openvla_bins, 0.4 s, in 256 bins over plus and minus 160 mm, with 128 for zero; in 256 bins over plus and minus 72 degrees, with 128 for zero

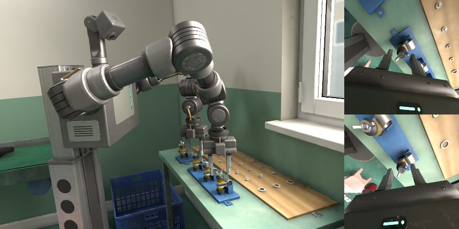R 169 202 838, 7 98 18, 99 -6 -9, 47. L 102 167 1045, 7 98 19, 88 3 -48, 47. Base. Camera 455, -7 -98 -19

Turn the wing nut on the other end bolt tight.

128 128 128 122 45 112 108 128 128 128 122 45 112 109 128 128 128
